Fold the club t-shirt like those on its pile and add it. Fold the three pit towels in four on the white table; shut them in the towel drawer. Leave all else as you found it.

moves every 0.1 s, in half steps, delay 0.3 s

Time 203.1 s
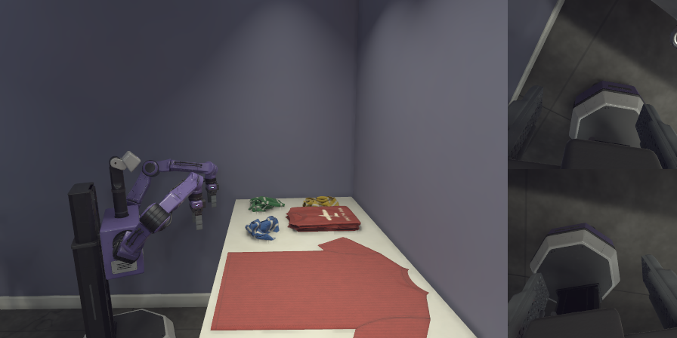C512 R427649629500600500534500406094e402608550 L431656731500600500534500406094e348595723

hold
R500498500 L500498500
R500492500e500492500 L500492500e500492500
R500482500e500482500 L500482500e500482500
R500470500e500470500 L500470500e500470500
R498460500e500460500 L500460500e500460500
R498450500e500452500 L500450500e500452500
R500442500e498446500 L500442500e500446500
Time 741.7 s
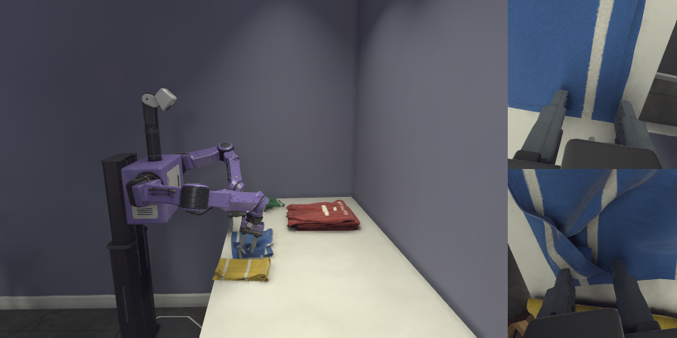C512 R487658577474597501597526498039e449579516 L475661637500600500400500502049e458573712

hold
R500504500500500500497
R500502500500500500496e500510498
hold
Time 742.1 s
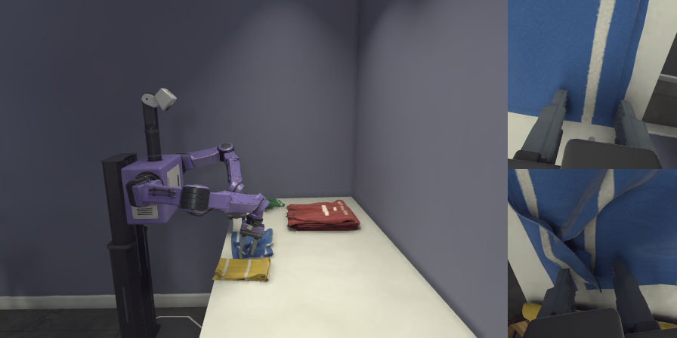C512 R487660577474597501597526498039e449580516 L475662637500600500400500502049e458573711

R500500500500500500503
hold
hold
hold
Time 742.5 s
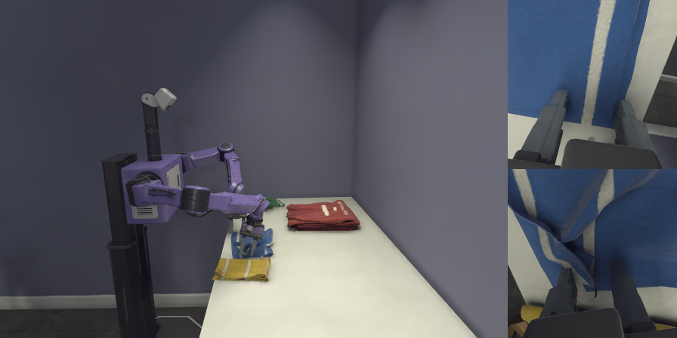C512 R487661577474597501597526498035e449582516 L475663637500600500400500502049e458573711

R498498500500500500494 L496500499500500500493
R496498499500500500490 L492500500500500500486
R494496499 L490500500
R494496499500500500493 L490500500500500500492
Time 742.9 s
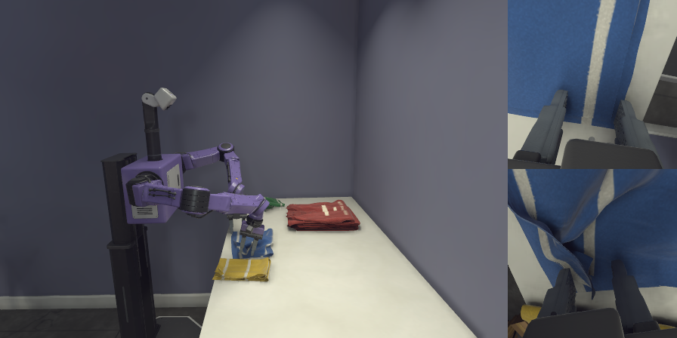C512 R487661577474597501597526498038e449582516 L475663637500600500400500502049e458573711

L490502500
R496498501500500500495 L490502500500500500493
R496498501 L488502501
R494498501500500500494 L488500501500500500493
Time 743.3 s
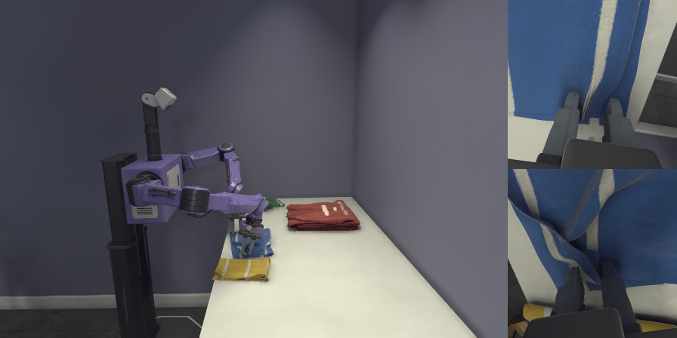C512 R486660577474597501597526498021e449581515 L474663636500600500400500502027e458573711

L488500501
R494500499500500500497 L490502500500500500494
L490502500e499504502
R496500499500500500495 L490504500500500502495e500508500
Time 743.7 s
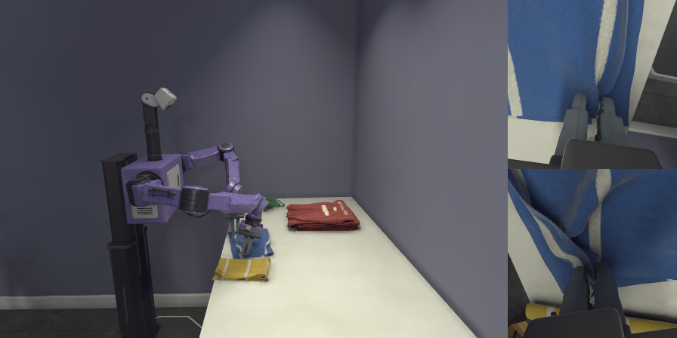C512 R485660577474597501597526498010e448581515 L472663637500600500400500502014e458573711

R498500500 L490504500500500502495
R498500500
hold
hold
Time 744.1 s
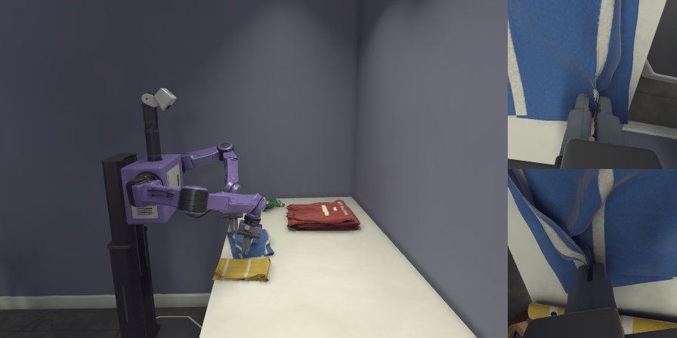C512 R485660577474597501597526498003e448581515 L470662636501600500400501502009e458572712

hold
R504488499501500494500 L500500502
R510472498499500488500 L505488503
R518452498500500482500 L515470505
R524438496499500480500 L526454504
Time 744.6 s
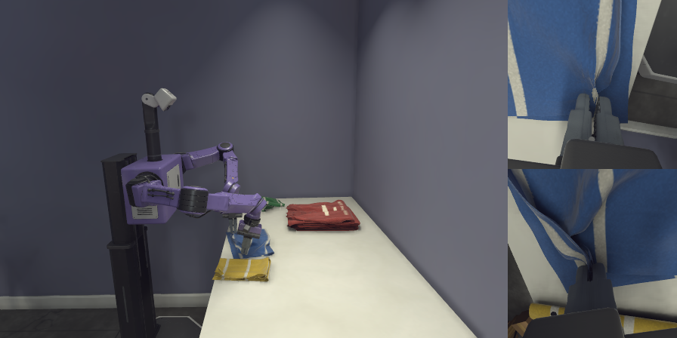C512 R484660577474597501597526498003e448581514 L470662636501600500400501502008e458572712

R526434496499500480500 L538442505e491476506
R525438494500500482500 L545438506e491478506
R525444494499500486500 L548440505500502502500e494482501
R526448496499500488500 L552442504e494480501
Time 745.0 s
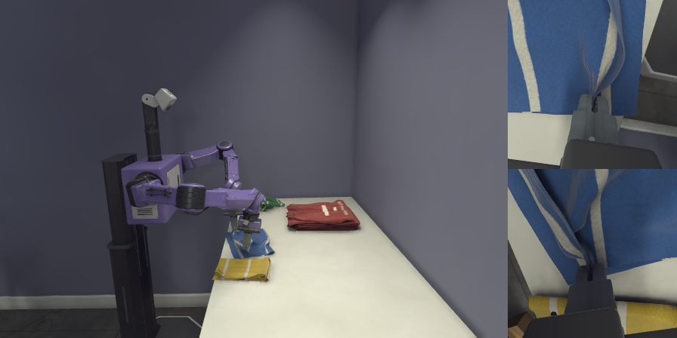C512 R486655576481598501598519498003e446577512 L471659637500600500400500502003e457570713

R526450496500500490500 L554442504e497482495
R526452496500500490500 L556444503e498482492
R524452496500500492500 L556444503e500482490
R524454496500500492500 L554446502e502486489
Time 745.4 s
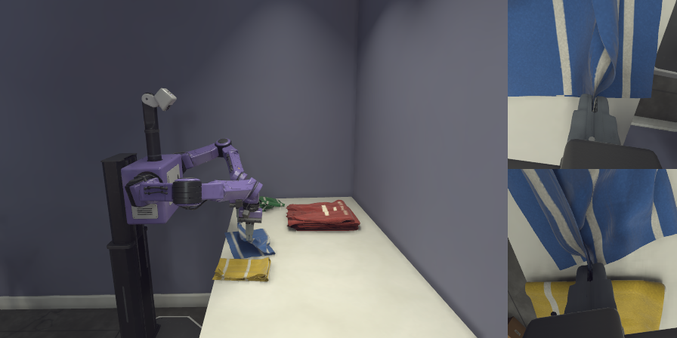C512 R491644575492600500600508498003e444573511 L479648638499600500400499502003e455567714

R519464495501500494500 L544456504
R516474496499500494500 L533468502
R508484498 L519482502
R504492499500500498500
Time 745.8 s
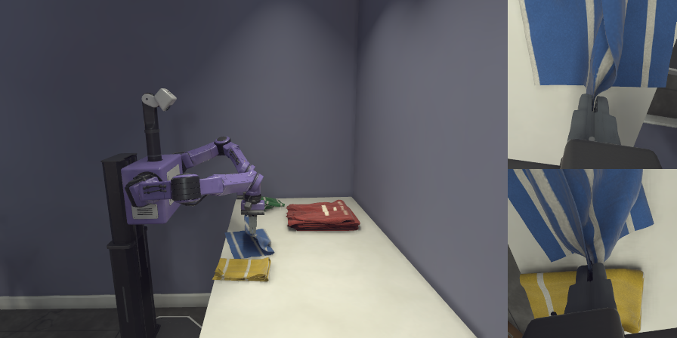C512 R495636575497600500600503498003e443569511 L489639638499600500400499502003e455564712

hold
hold
hold
hold
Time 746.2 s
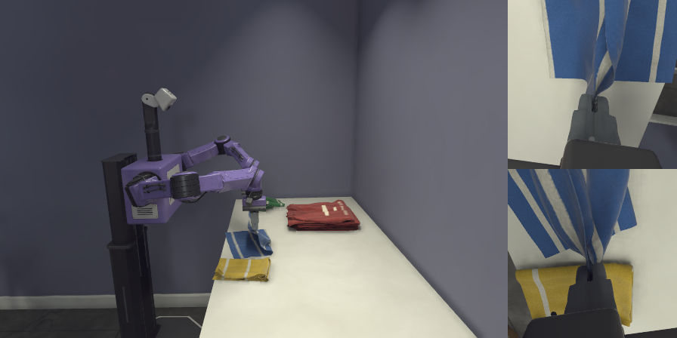C512 R497632574500600500600500498003e443568511 L493634639499600500400499502003e455563711

hold
R504484501 L509484502501500498500
R511468504500500498500 L517468504501500496500
R517444504501500494500e499482506 L529444508501500494500
R522426505500500492500e498476509 L531426509500498492500
R518412506500500492500e496470509 L529412511500498492500
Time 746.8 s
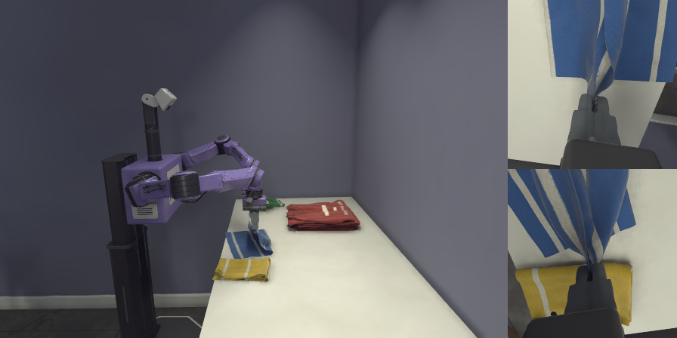C512 R498631574500600500600500498003e443568511 L494633639500600501400500502003e455562711

R515406505500500492500 L523406511500500492500
R510404506500500492500 L517406510500500492500
R506404507500500492500 L511406512500500492500e479464505
R501404506 L505404511500500492500e479466505
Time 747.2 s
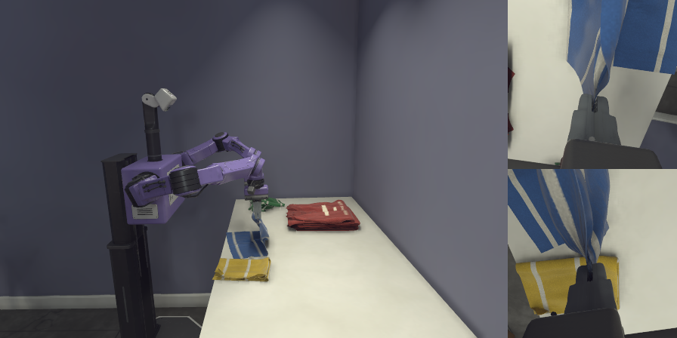C512 R501619575504600500600496498003e443564512 L499621640504600501400504502003e454558711

R497404507499500494500 L500404510498500492500
R491404506499500494500 L492404510499500494500
R481406509500498492500e481462507 L486408510501500494500
R473408506e478464503 L478408509501500494500
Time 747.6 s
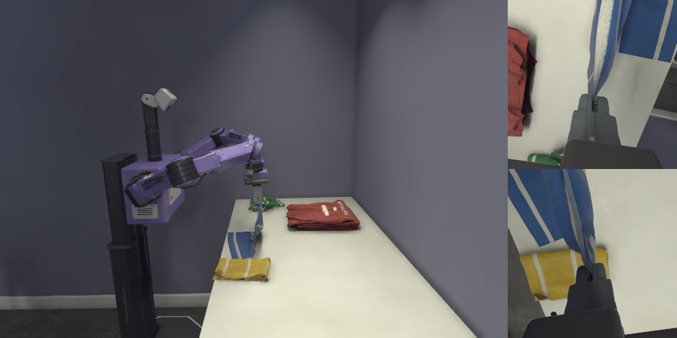C512 R502603576508600500600492498003e441557514 L500605642509600500400509502003e450552712

R466410506501500494500e476464504 L471410509
R461412507e472460505 L467412508501500496500
R457414508499500494500 L463416509501500496500
R452416507 L459418510501500494500
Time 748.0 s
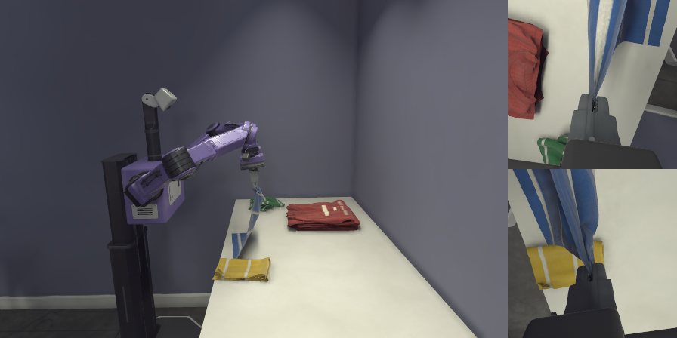C512 R499587577512599500599488498003e438550516 L498590644512599500401512502003e445545713

R448420508499500494500 L455420509e463468509
R444422507 L450422508501500496500e461470509
R440426506501500496500 L445424509501500496500e459472508
R434432508 L438428509e455470509
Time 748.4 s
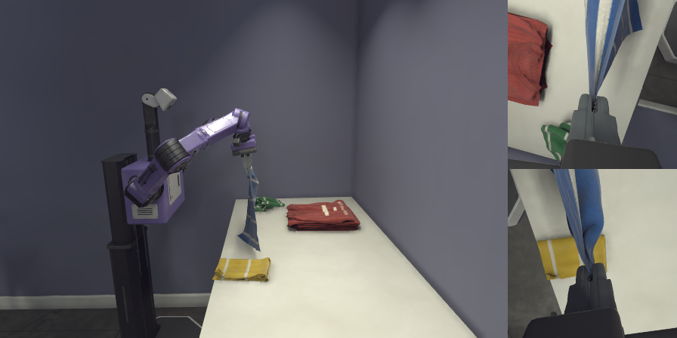C512 R492573578515599500599485498003e433543516 L492576645515599500401515502003e439539714

R430436506500500498500 L432432510
R424442508 L426438509
R421448506 L422444508
R417456505e453478495 L417454507
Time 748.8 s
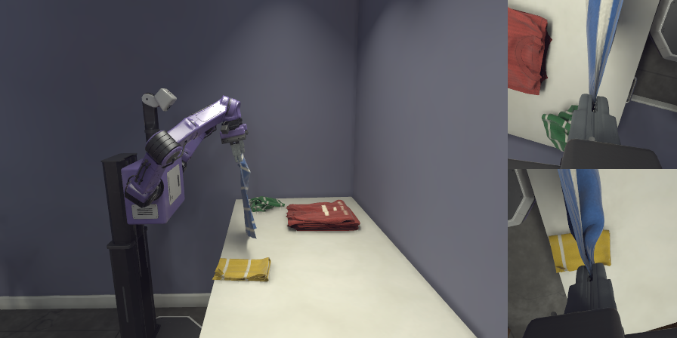C512 R481561580517598500598483498003e426537516 L483563647518598500402518502003e432534715

R417464505 L417462507
R431476504 L429474505e467494516
R447486502 L446482505e487504515
R469494501 L470492503
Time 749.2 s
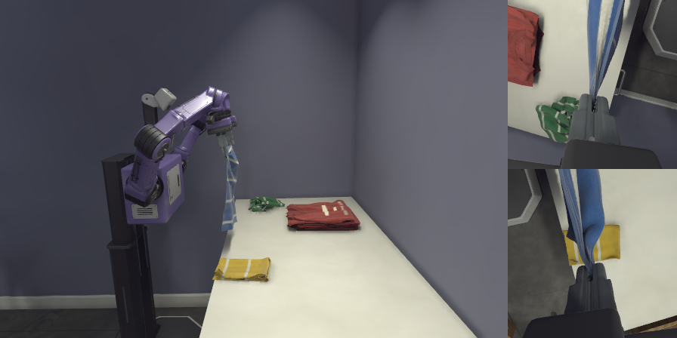C512 R468552581518598500598482498003e418532516 L469554648518598500402518502003e424529717

hold
L498500500
hold
hold
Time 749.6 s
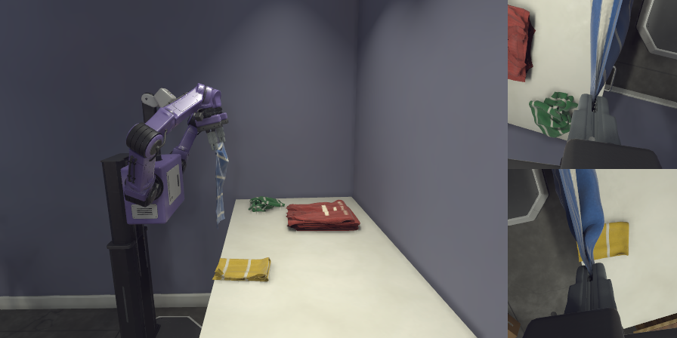C512 R460550581518598500598482498003e412530515 L461551649518598500402518502003e420529719

hold
hold
hold
hold
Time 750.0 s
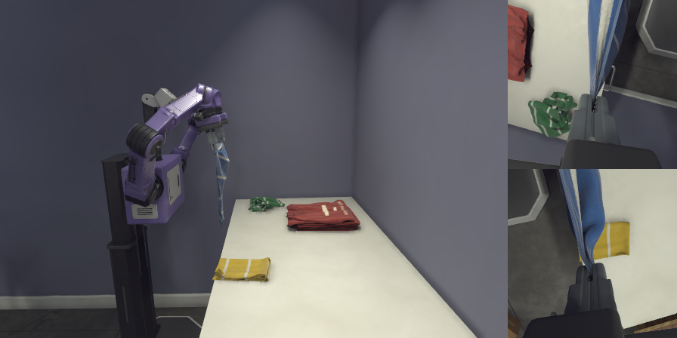C512 R459550581517599500598483498003e412530515 L461551648518598500402518502003e420529719

hold
hold
R500500500
hold
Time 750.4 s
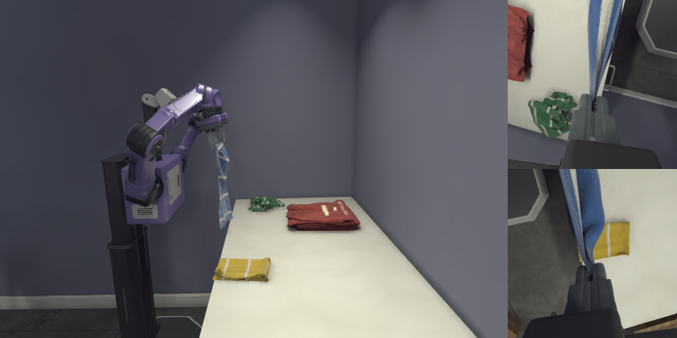C512 R460550581517599500598483498003e412530515 L461551649518598500402518502003e420529719

hold
hold
hold
hold
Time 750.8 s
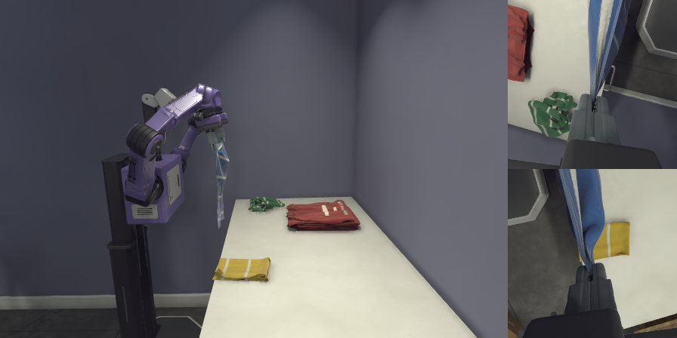C512 R460550581517598500598483498003e412530515 L461551649518598500402518502003e420529719

hold
hold
hold
hold
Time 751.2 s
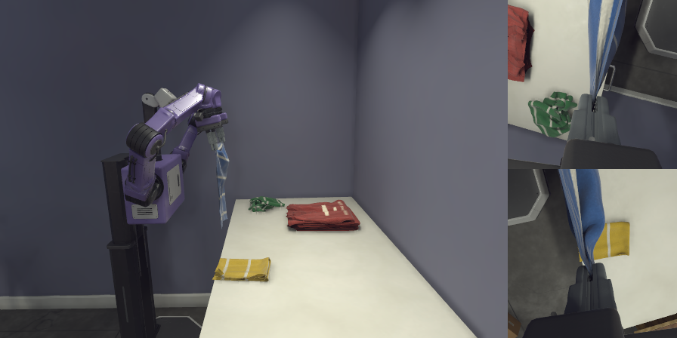C512 R460550581517598500598483498003e412530515 L461551649518598500402518502003e420529719

hold
hold
hold
hold
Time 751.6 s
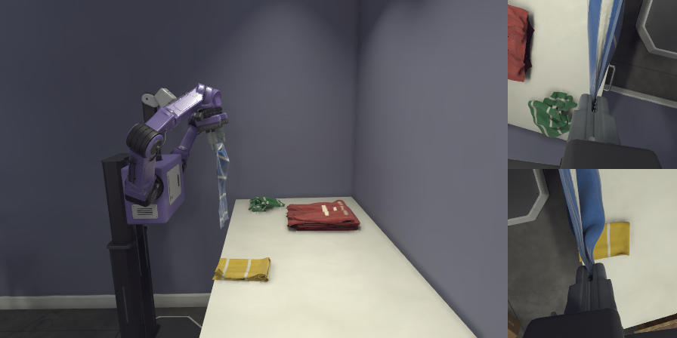C512 R460550581517598500598483498003e412530515 L461551649518598500402518502003e420529719

hold
hold
hold
hold
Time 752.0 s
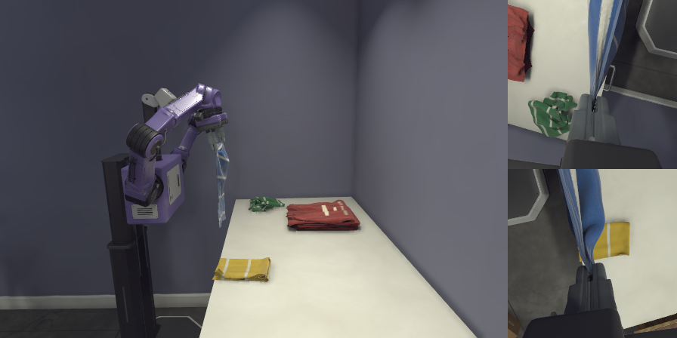C512 R460550581517598500598483498003e412530515 L461551649518598500402518502003e420529719

hold
hold
hold
hold
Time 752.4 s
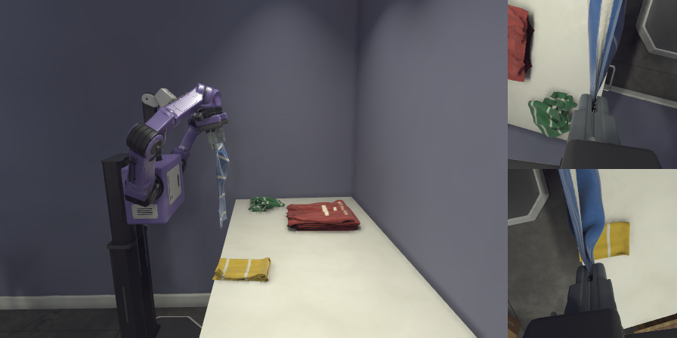C512 R460550581517598500598483498003e412530515 L461551649518598500402518502003e420529719

hold
R500514500 L500506500
R500532502 L500512502
R503556503500500502500 L500520502500500502500
R503572505 L502526501499500502500
R505582505e525532477 L506532501
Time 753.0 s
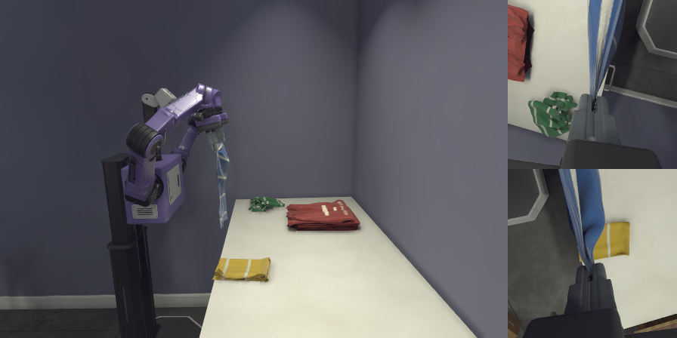C512 R460550581517598500598483498003e412530515 L461551649518598500402518502003e420529719

R507586504500500502500e528534479 L509536502499500502500
R509586504499500504500e528534481 L511540502501500504500
R513586503 L515544501501500504500
R519584502499500504500 L521552501501500504500
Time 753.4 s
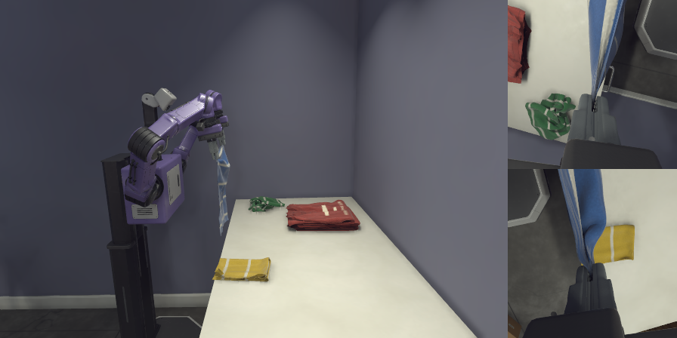C512 R460559582516599500599484498003e415534512 L461554649517599500401517502003e421530721

R527582500501500504500 L527558500499500504500
R537574499501500504500 L537564501499500504500
R547568499499500504500 L548566501499500506500e542532502
R553564498499500504500 L553566500e545534500
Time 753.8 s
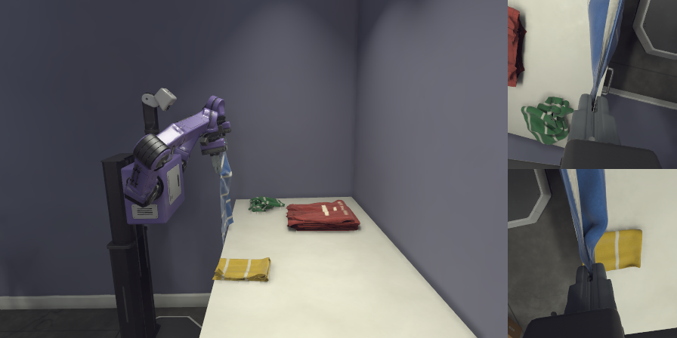C512 R462575583514599500599486498003e419539509 L463562649515599500401515502003e424533722

R557564499499500504500 L555566499501500504500
R559562496e541534507 L557564499501500504500
R559560496500500502500 L560562500
R561558496500500502500 L564560499500500502500
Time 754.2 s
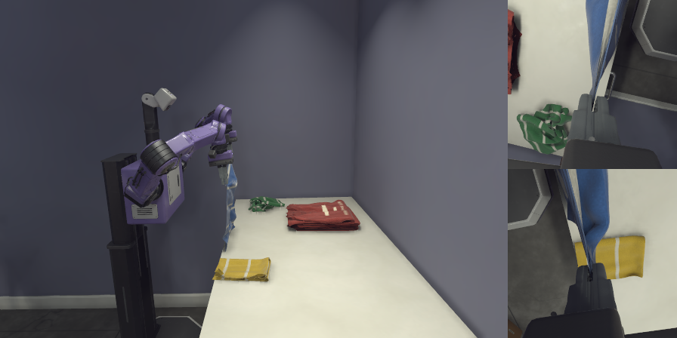C512 R469587583511599500599489498003e425544509 L470573649511599500401511502003e430538723

R563558497 L566560499499500502500
R563556497499500502500 L566560501
R563556497499500502500 L566558501500500502500
R563556497 L566556501500500502500e539534484
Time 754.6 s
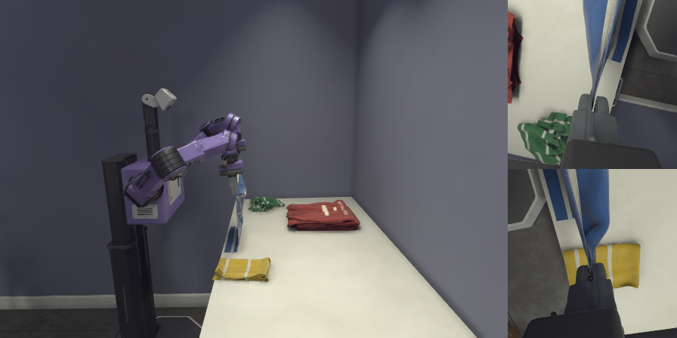C512 R479597582509600500600491498003e432549510 L480584648509600500400509502003e437543722

R565554497500500502500e538534520 L566556499e541536482
R565554497500500502500e538536520 L567556498500500502500
R565554497 L567556498
R566552499499500502500 L570556500500500502500
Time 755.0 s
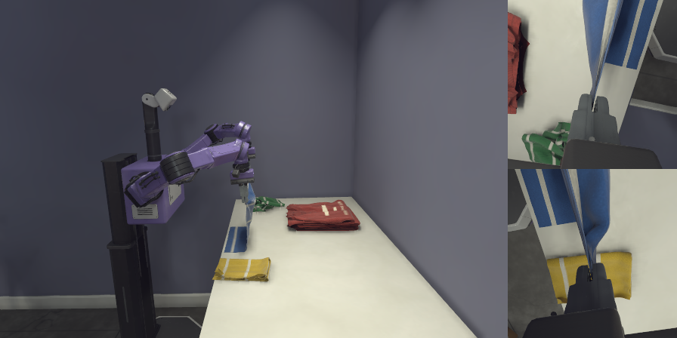C512 R488606582507600500600493498003e438553513 L490593648507600500400507502003e443548719

R567550498499500502500 L570552500500500502500
R567546498499500504500 L572550499499500502500
R569544498 L574546499499500502500
R571544497501500504500e536536539 L576546498499500504500e535536459
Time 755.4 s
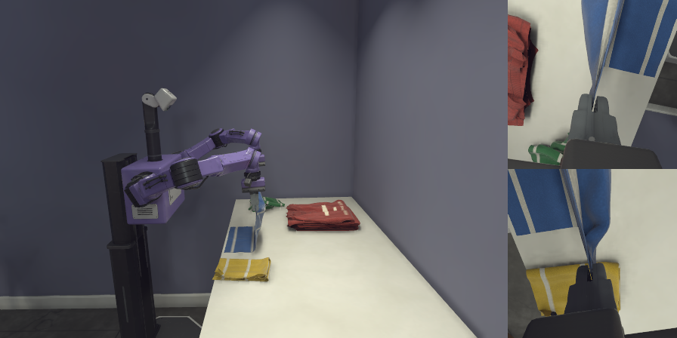C512 R498615582506600500600494498003e444559517 L501602648506600500400506502003e449554715

R569544498e534538539 L574546499501500504500e536538454
R559550496501500504500e532540538 L564554499501500504500e531542460
R547556497499500504500e524536533 L549564499501500504500
R528560497e518534523 L529574499
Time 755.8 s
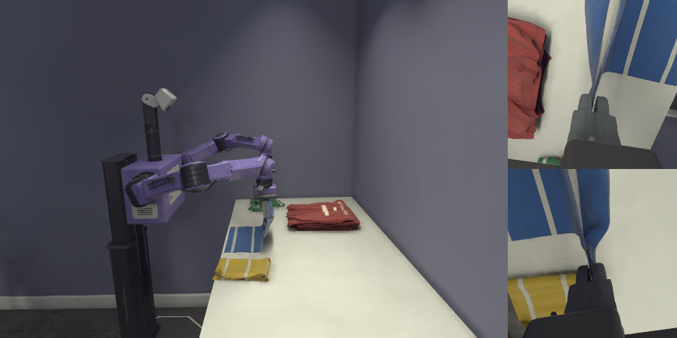C512 R511624582503600500600497498003e450563523 L514611648503600500400503502003e455559709

R514560499e511530512 L512580497
R501558498e504526499 L499584496
R495556497e501524494 L490586492
R491554496e500524492 L482584492
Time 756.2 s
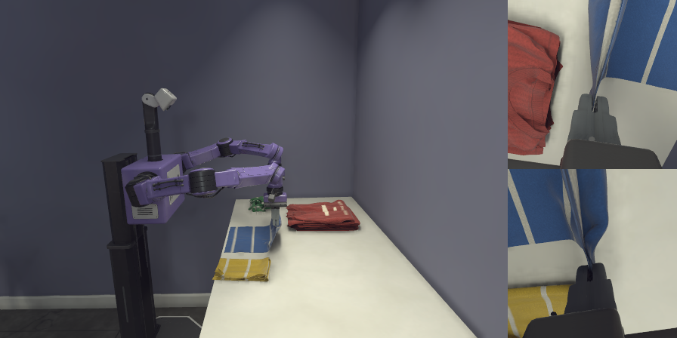C512 R519633582500600500600500498003e454570529 L523622648500600500400500502003e460566703

R489550496 L478580493
R487540499 L478566495
R489526498500500500510 L481548496500500500510
hold
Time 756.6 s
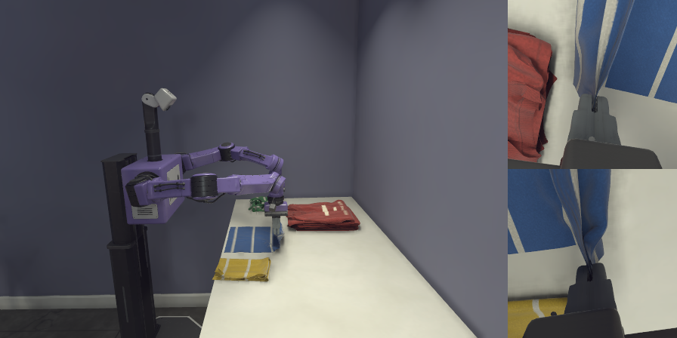C512 R519642581500600500600500498003e455574529 L522636647500600500400500502003e461572704

R496504499500500500521 L493508497500500500514
R500498500
R500496500500500500514 L500496500500500500513
R500494500 L500494500
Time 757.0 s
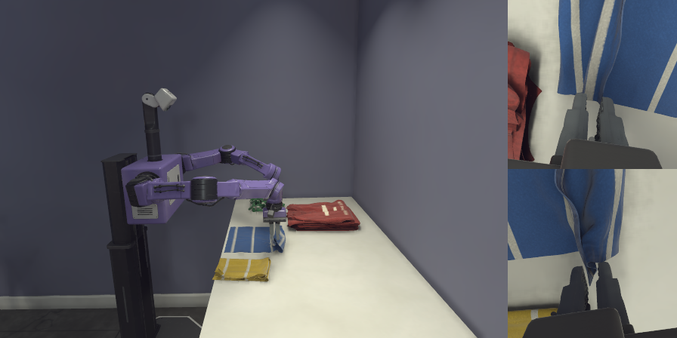C512 R518648581500600500600500498013e455576527 L519645646500600500400500502013e461575705

R498490500 L498492500
R493478496 L493482504
R484460492500500500508 L484468510500500500508
R467440483 L467450518
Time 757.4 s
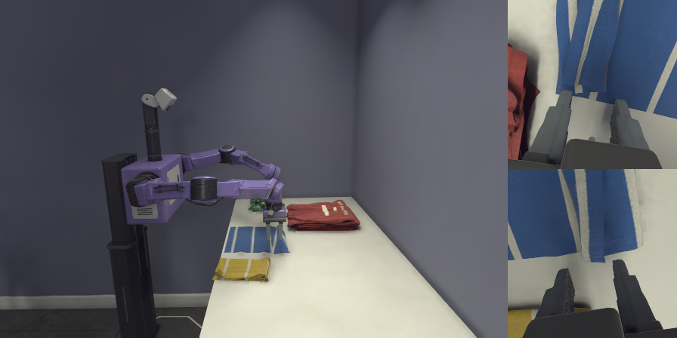C512 R518647581500600500600500498040e455576527 L519645646500600500400500502040e461575705

R448430480500500500504e466464451 L448442525500500500504e471470550
R426438474e457468438 L426448528e463472562
R410456474e449476432 L412464529e457478570
R399476475 L402480529e455482568
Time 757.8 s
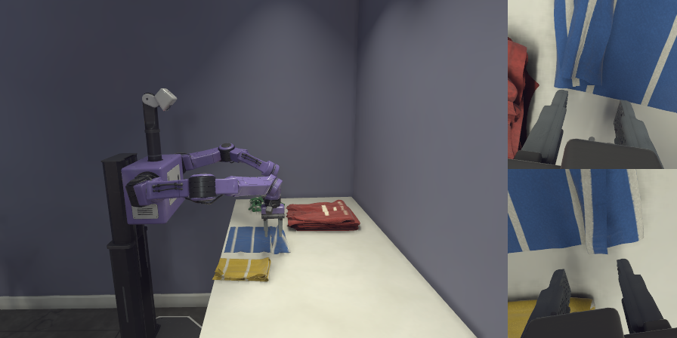C512 R516643580500600500600500498048e453572525 L517642647500600500400500502048e460572708

R394490478 L395492527e452488567
R391498481 L391498524
R393500482 L392500522
R410500484 L410500517
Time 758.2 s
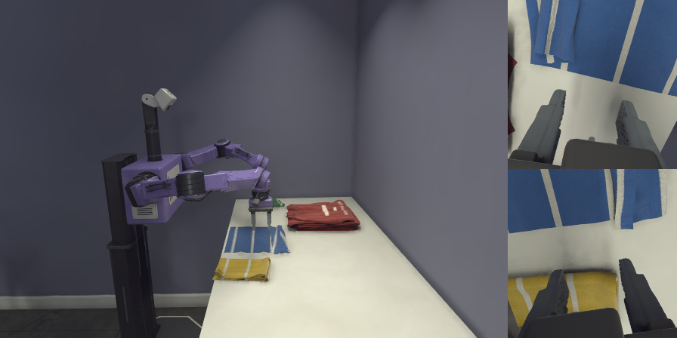C512 R502634576501600500600499498052e445568514 L503633652501600500400501502052e453568718

R432500490 L433500514
R462500495 L461502507
R481502498
hold
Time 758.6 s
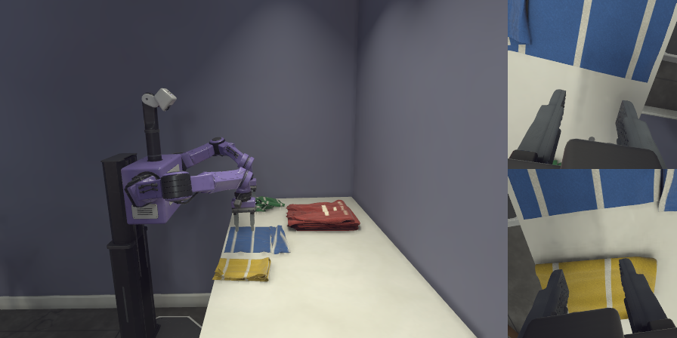C512 R487633573501600500600499498052e436566505 L488633655501600500400501502052e445566728

hold
hold
R492512510 L492512500
R483528523 L483526498
